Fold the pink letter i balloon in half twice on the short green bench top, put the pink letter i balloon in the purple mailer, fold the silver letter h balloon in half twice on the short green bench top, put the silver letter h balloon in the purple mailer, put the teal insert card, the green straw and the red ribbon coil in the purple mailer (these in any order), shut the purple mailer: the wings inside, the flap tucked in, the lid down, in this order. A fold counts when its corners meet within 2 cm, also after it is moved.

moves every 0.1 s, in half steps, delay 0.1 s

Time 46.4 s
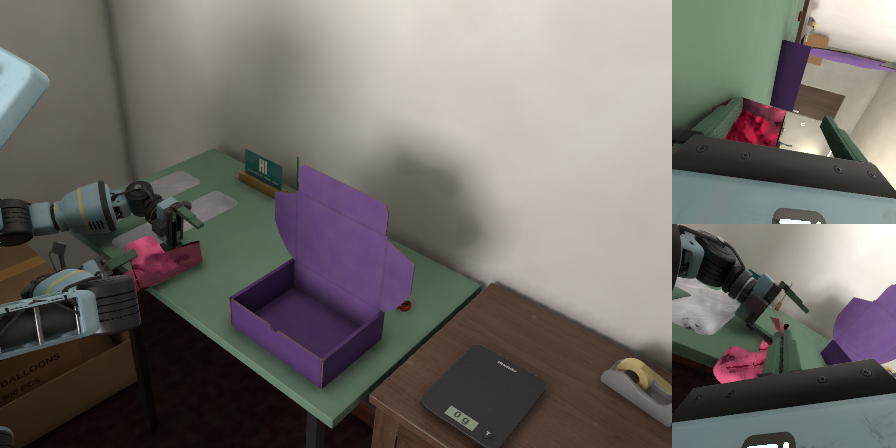C534 R397726544568497573544422456002e412691459 L432731561576517438513401490109e317725568

R485522515478500473500e484524505
R486526513477500475500e485524503
R487524511479500475500e485524503
R492514507486500484500e491516500
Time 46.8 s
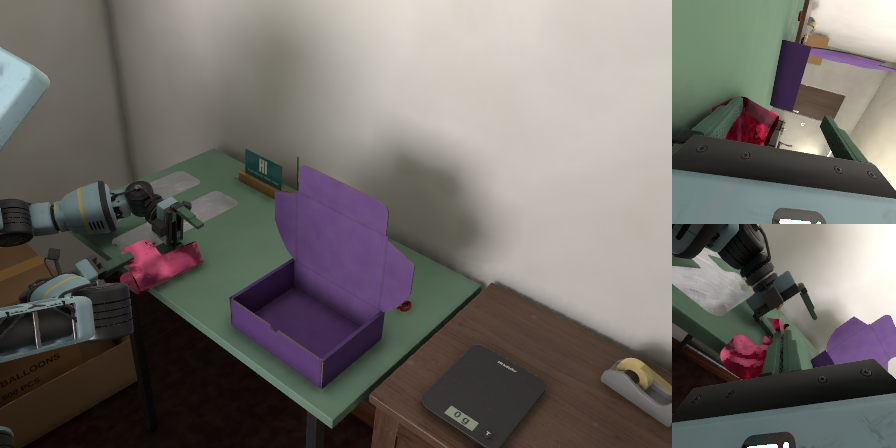C534 R394732546568496574528409469002e408696461 L432731561576517438513401489109e317725568

hold
R502500501
hold
hold
L499498502
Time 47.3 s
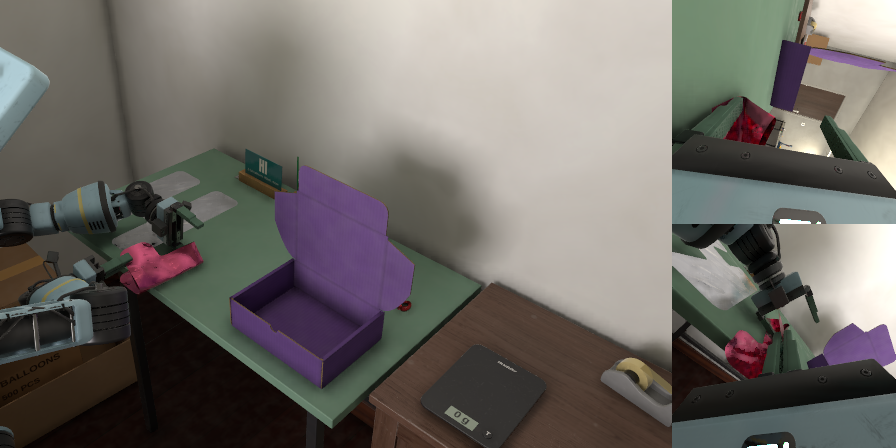C534 R394732546568496574528409470002e408697461 L432731561576517438513401489109e317725568

L495492506
L479490527504502502500
L459494544503502504500
L444494529503502504500
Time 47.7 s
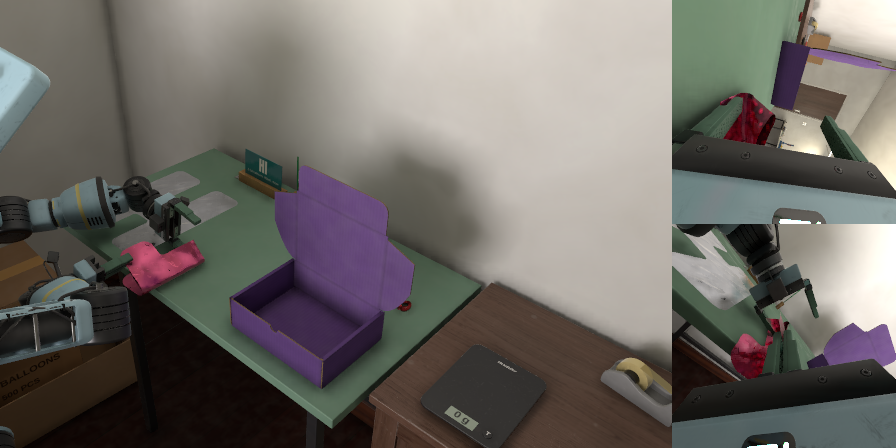C534 R394732546568497574528409470002e408697461 L426729568575519437515402488110e314723571

L435496495504504505500
L434494466504504505500
L440494451503504504500
L441494444503502504500
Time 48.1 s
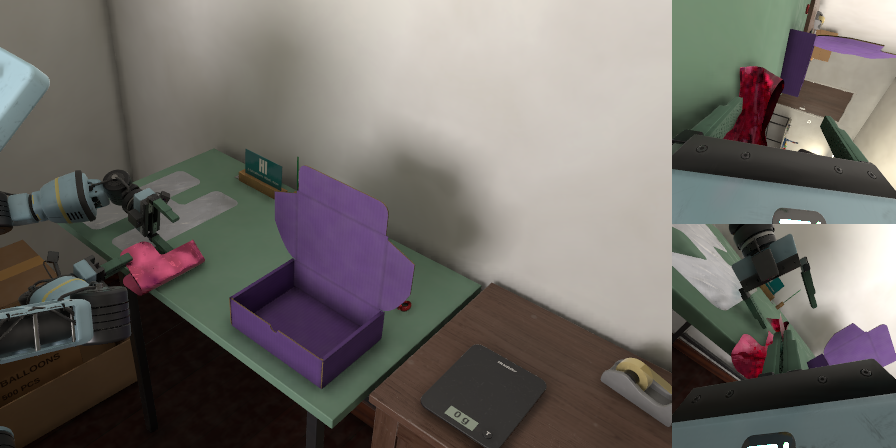C534 R394732546567496574528409470002e408697461 L412728560573524436518403484110e299724574

L445496446503502504500e437504496
L454506454
L467514467502502501500
L483516485
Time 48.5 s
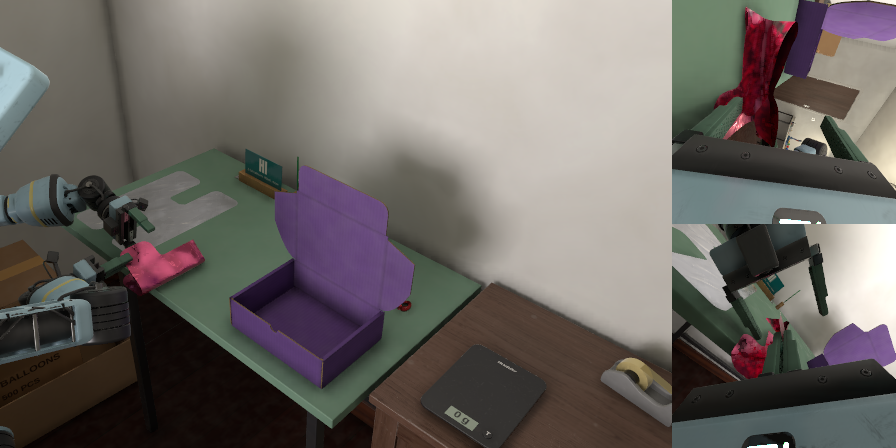C534 R394732546567496574528409470002e408697460 L403730551573526436519403483110e287724572

R500502500 L496516495500502500500
R501506503495500497500 L504512502
R503512508488500494500e499508497 L507504504
R503518515481498488500e497516494 L511502506
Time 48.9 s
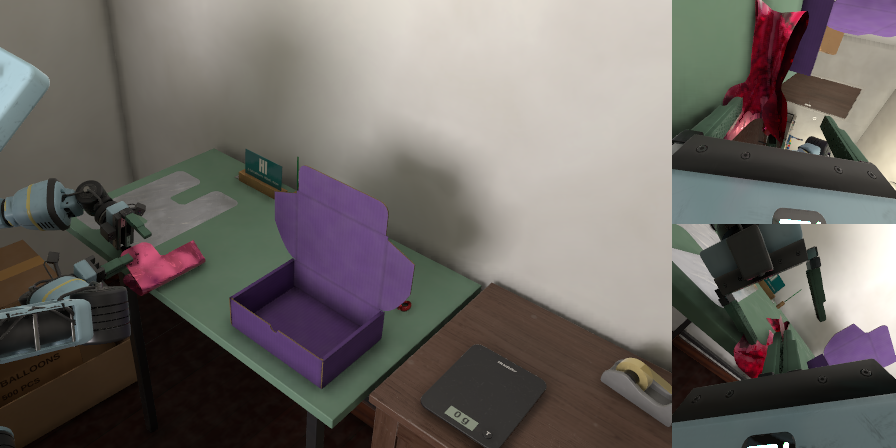C534 R395733547567498574526407474002e408698460 L403731552572526436519403483110e287725572

R504526518475498483500e494520495 L516502508500498500500
R505528521473498482500e492518498 L519502512
R505528521473498483500e491506504 L517502511500498500500
R505522516478498486500 L513502509
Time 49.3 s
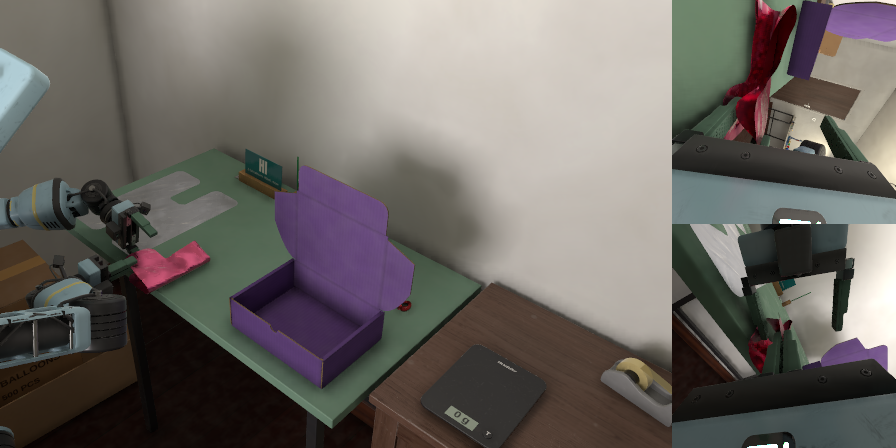C534 R396739551566504575514401493002e406701460 L406731553573525436519403483110e291725572

R503516511485500490500 L510502507500498500500
R500514504493500496500
R499514502
R502518501
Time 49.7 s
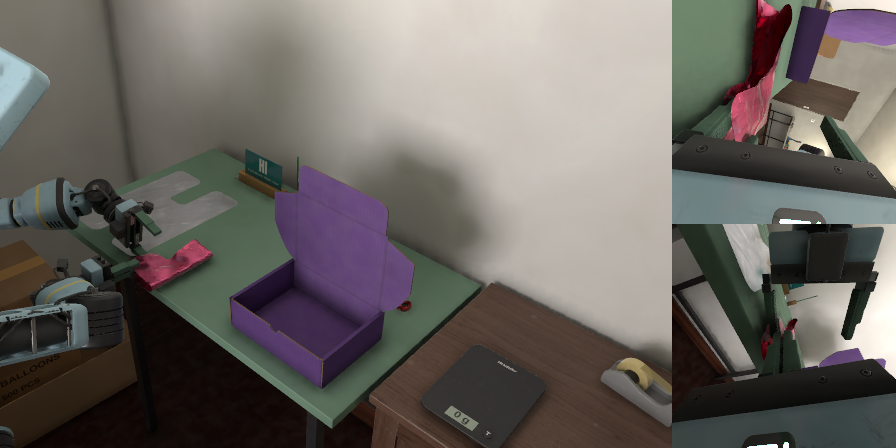C534 R396742553566507574510400500002e404701461 L408731554573525437519403484110e292725572

R500522500
R500520500
R500514500
hold
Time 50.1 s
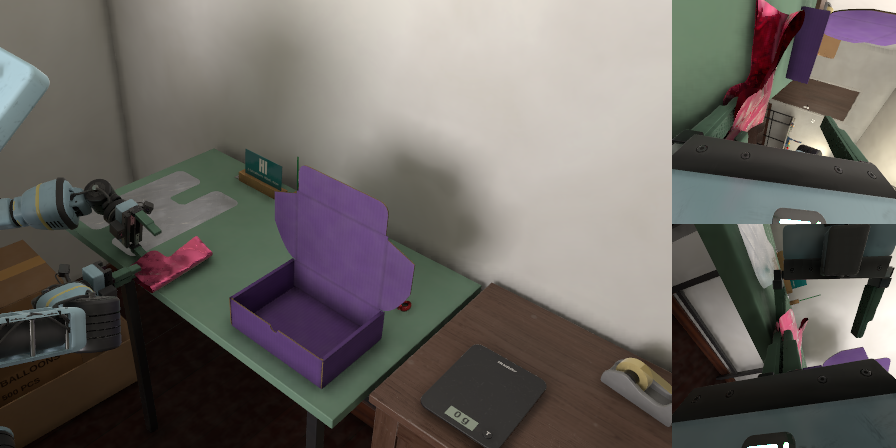C534 R396745553566506574509400500002e403703461 L408731554573525437519403483110e292725572

hold
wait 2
L499496502
L492492507
L475490523
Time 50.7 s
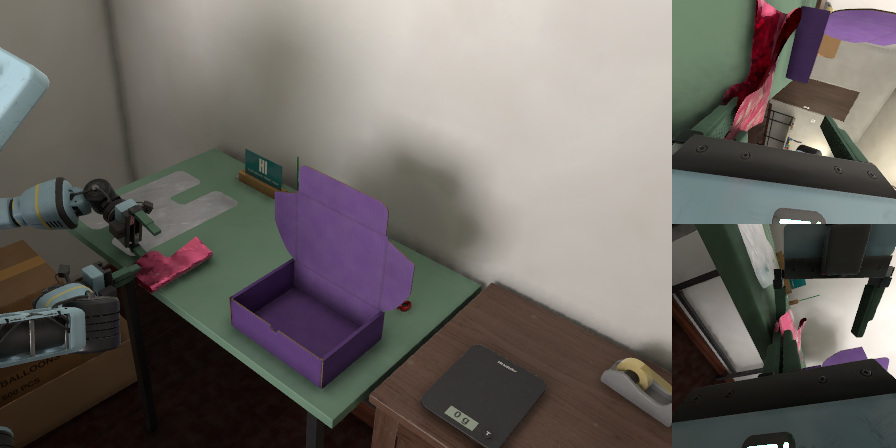C534 R396745553566506575509400500002e403703461 L407730555573525437519403483110e291725572

L459490540498500499500
L459478544
L473460542499500497500
L504436531497502496500
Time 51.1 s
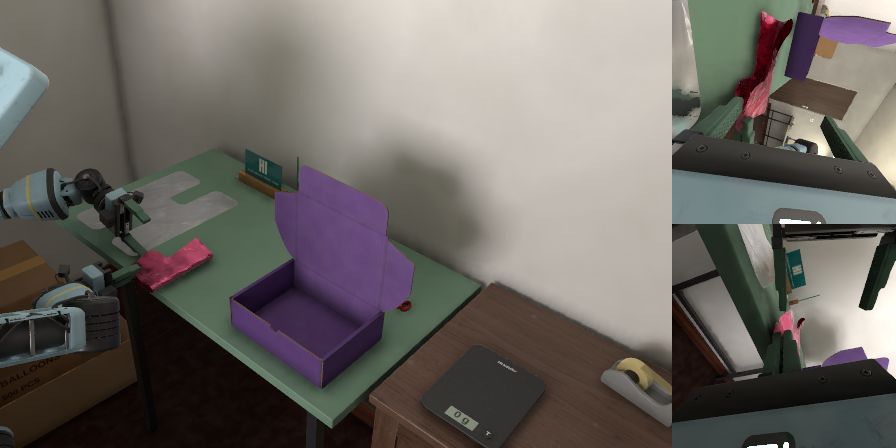C534 R396745553566506574509400500002e403703461 L399724565574524437518403484110e285721575

L535424518
L571444499496500498500
L592476483497500496500
L602496474497500496500
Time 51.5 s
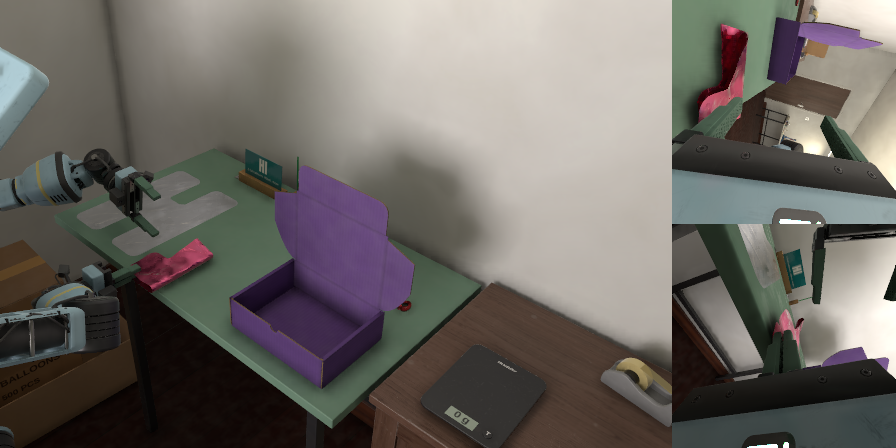C534 R396745553567506574509400500002e403703461 L412714564573521435516402486110e299719578

L602500474497500496500
L602502472
L602504474498498499500
L595512477496498498500
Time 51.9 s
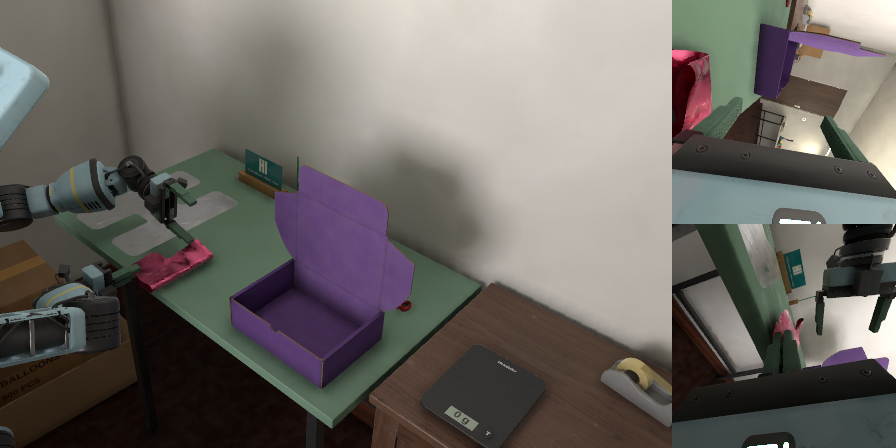C534 R396745553567506574509400500002e403703461 L437714557574518435514402488110e320718573

L579524483
L539542498
L500554513
L480552521
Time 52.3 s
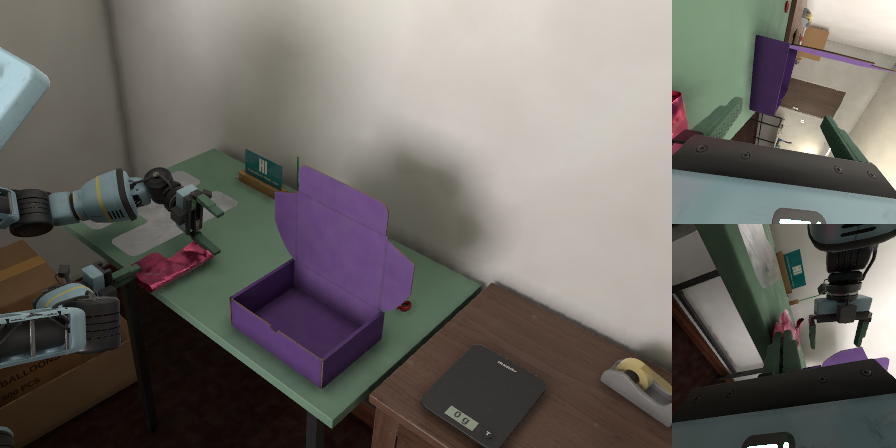C534 R396745553566506574509400500002e403703461 L443722557574517435513402489110e330719568

L477544522
L478538520
L483534516
L491526509
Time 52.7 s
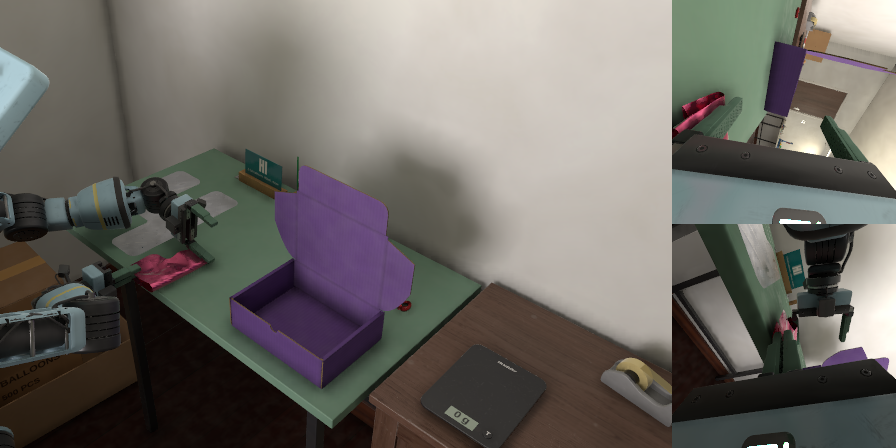C534 R396745553566506574509400500002e403703461 L439730561574517435513402489110e326721568

hold
L502490496
L498468490500502500500
L483454468501506498500e481504506
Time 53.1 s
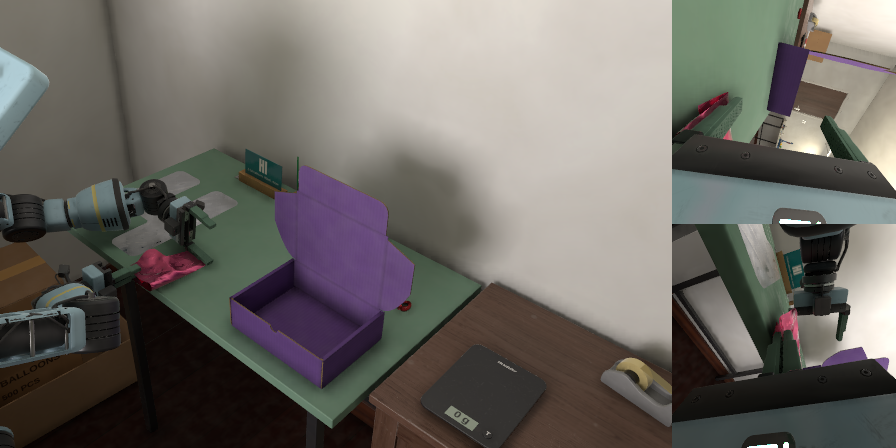C534 R396745553566506575509400500002e403703461 L439726559573517434513402488110e326721568

L465454446500512500500e468512506
L448472426500518500500
L439492418500520500500
L444514435498518499500
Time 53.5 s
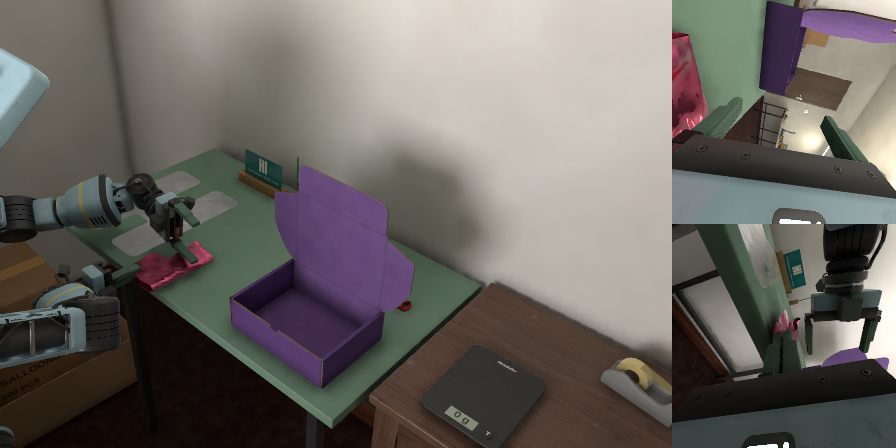C534 R396745553566506575509400500002e403703461 L427721543565518426511402486110e317724569

L455532461498512499500
L472542485
L486542502500502500500
L495532506500502500500
